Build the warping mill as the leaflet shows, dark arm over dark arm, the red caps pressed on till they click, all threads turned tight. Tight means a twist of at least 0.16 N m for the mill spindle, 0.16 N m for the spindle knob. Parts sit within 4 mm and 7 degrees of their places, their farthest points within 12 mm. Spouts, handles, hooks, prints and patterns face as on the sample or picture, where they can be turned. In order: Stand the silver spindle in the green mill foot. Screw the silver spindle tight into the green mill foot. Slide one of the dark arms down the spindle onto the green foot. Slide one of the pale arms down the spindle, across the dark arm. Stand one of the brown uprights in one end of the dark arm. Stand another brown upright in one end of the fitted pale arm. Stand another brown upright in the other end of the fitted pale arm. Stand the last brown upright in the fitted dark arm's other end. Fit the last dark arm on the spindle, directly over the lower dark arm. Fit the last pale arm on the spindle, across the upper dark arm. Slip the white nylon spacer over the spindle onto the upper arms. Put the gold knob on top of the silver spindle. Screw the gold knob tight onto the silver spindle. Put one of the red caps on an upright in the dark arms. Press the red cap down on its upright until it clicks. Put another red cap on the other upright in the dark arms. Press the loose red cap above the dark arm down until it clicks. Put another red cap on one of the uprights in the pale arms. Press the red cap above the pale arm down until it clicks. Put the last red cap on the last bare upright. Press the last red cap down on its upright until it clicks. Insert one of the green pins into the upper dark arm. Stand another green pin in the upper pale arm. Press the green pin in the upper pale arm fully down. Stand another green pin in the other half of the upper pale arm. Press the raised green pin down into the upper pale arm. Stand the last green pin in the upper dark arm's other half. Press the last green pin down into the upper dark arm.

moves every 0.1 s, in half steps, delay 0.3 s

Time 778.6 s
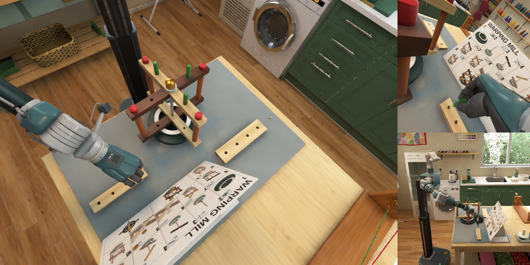C565 R465648289502600500594498465004t516537625i521556626m504555626r488569622l472571609e378560332

R512398542498504498500
R518406557498506498500
R521414569498506498500
R525428581498506498500
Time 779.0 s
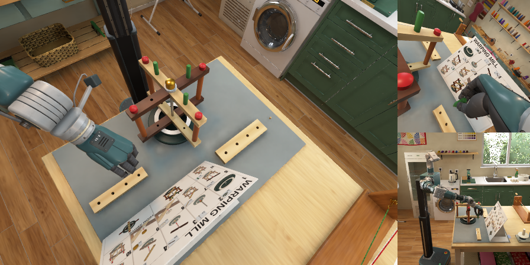C565 R466624292504600499592496461004t516537625i521556626m504555626r488569622l472571609e373544333

R528438591500506498500
R530444595500506498500e502462508
R530450595498506498500
R527464589498506498500
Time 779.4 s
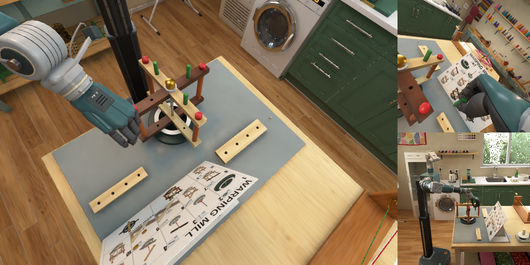C565 R470606305505600496590494457004t516537625i521556626m504555626r488569622l472571609e369533336

R523482577500506498500
R516510557500506498500
R511538538500504498500
R507546520
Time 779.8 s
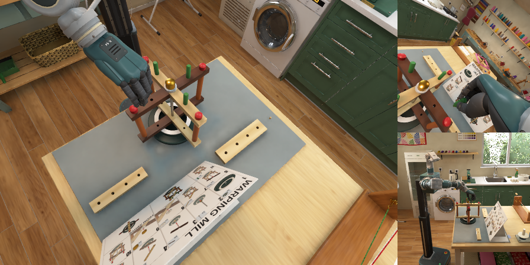C565 R476595325507600494588491453004t516537625i521556626m504555626r488569622l472571609e371527337

R502540510500502500500
R502524506
R502508504
hold
